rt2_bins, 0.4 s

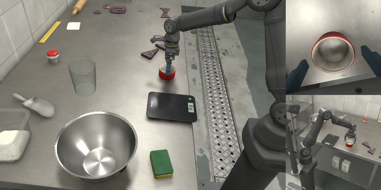R 467 -348 921, 0 0 -100, 0 -100 0, 110. Camera 540 644 1581, 3 -75 -66, -99 -9 5

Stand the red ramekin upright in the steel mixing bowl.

0 128 128 108 127 128 128 0
